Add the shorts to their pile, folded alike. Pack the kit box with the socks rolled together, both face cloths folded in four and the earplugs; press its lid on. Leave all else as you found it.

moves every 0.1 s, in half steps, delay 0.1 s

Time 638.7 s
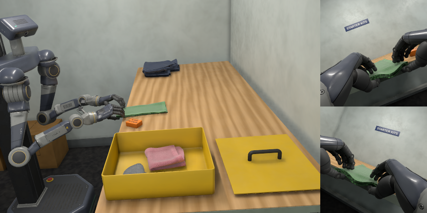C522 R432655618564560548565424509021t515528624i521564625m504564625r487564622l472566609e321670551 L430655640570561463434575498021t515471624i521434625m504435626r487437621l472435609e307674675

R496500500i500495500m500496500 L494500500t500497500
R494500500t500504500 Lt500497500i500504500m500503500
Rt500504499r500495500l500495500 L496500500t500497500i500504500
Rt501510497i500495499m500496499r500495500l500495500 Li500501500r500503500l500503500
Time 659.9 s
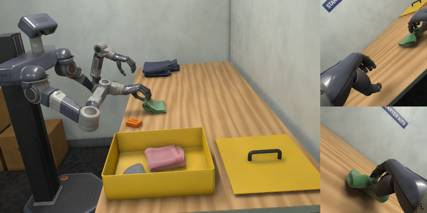C522 R470640635561579504579439505010t514538623i521561625m504563624r487558622l472560610e409630554 L440620706533594491409534525046t515484624i521423626m504422626r487422621l472420609e374650739

R498466498e500466500 L498466498e498468498
R498456498e500460500 L498456498e502458500
R498448498e502454500 L498446498e506450504
R498446498e502454502 L498446498e506448506
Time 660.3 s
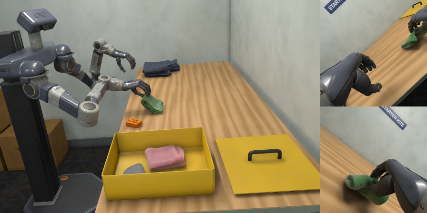C522 R470633635561579504579439505010t514538623i521561625m504563624r487558622l472560610e409622553 L440613706533594491409534525046t515484624i521423626m504422626r487422621l472420609e374643739

R498452500e502456502 L498452500e502456502
R498456500e500458500 L498458500e500460498
R498458498e500458500 L498458498e500462498
R498458498e500458500 L498458498e500460498
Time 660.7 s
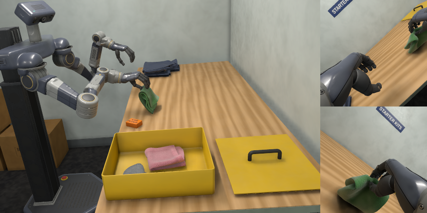C522 R470623635561579504579439505009t514538623i521561625m505563624r487558622l472560610e410612554 L440602707533594491409534525046t515484624i521423626m504422626r487422621l472420609e375632740

R498456498e500458500 L498456498e500460498
R498456498e500458500 L498458498e498460498
R498456498e500458500 L498456498e500458500
R498458498e500458500 L498456498e500458500
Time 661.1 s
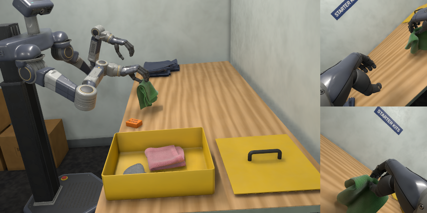C522 R470613635561579504579439505009t514538623i521561625m505563624r487558622l472560610e410603554 L440593706533594491409534525046t515484624i521423626m504422626r487422621l472420609e375623740

R498456498e500458500 L498456498e500460498
R498456498e500458500 L496456498e500460498
R498456498e500458500 L496456498e500458500
R498456500e500458500 L498456498e500458500
